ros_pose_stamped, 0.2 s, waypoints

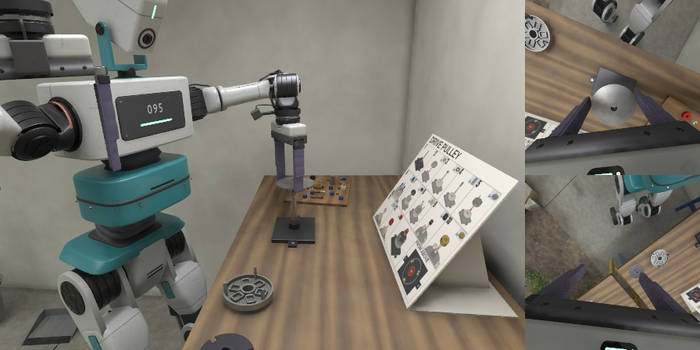R 320 -339 1160, 0 1 -100, 44 90 1, 128. L 390 225 976, 0 0 -100, -77 64 0, 102. Camera 765 -570 1273, -48 83 -30, 87 49 -5
right_pose: {position: {x: 0.3197, y: -0.3391, z: 1.1604}, orientation: {x: -0.225, y: -0.974, z: -0.006, w: 0.003}}
right_gripper: {position: 0.1280}
left_pose: {position: {x: 0.3897, y: 0.2253, z: 0.9765}, orientation: {x: -0.423, y: 0.906, z: -0.001, w: 0.002}}
left_gripper: {position: 0.1022}

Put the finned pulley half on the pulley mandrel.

right_pose: {position: {x: 0.3195, y: -0.3387, z: 1.1604}, orientation: {x: -0.225, y: -0.974, z: -0.006, w: 0.004}}
left_pose: {position: {x: 0.3864, y: 0.2223, z: 0.9610}, orientation: {x: -0.423, y: 0.906, z: -0.001, w: 0.001}}
left_gripper: {position: 0.0920}
